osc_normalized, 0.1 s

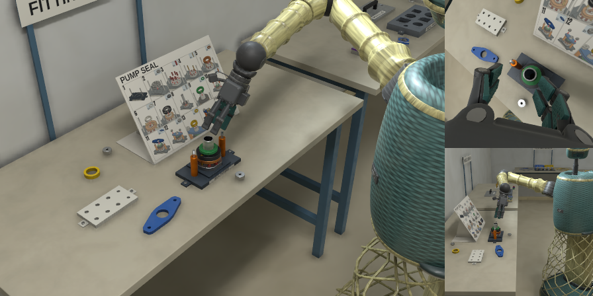R 616 -267 175, 44 22 -87, -31 -87 -38, 71. Base. Camera 582 1157 1112, 1 -81 -58, -100 -1 0

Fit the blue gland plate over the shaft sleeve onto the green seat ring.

[0.053, 0.071, 0.005, 0.034, 0.068, -0.136, -0.27, 0.000, 0.000, 0.000]
